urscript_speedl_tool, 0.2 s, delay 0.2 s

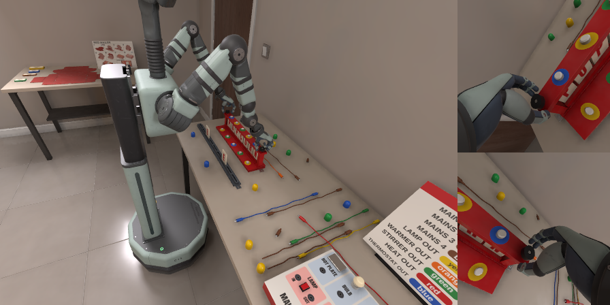R 207 588 838, -1 100 1, 96 0 27, 43, tips 12 12 105, 20 67 106, 6 67 106, -8 34 55. L 35 592 1237, -1 100 1, -96 -1 -26, 42, tips 13 -12 104, 20 -67 105, 5 -66 105, -8 -34 55. Base. Camera 714, 4 60 80, 100 -7 0

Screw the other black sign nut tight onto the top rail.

speedl(in_tool([0.003, 0.001, -0.001, -0.02, 0.03, -1.78]), a=5) # right
rq_move(119) # right
set_thumb([0.000, 0.000, 0.000]) # right
set_index([0.000, 0.000, 0.000]) # right
set_middle([0.000, 0.000, 0.000]) # right
set_ring([0.000, 0.000, 0.000]) # right
speedl(in_tool([-0.003, -0.005, -0.004, 0.01, -0.02, -1.76]), a=5) # left
rq_move(121) # left
set_thumb([0.000, 0.000, 0.000]) # left
set_index([0.000, 0.000, 0.000]) # left
set_middle([0.000, 0.000, 0.000]) # left
set_ring([0.000, 0.000, 0.000]) # left
set_base([0.000, 0.000, 0.00])
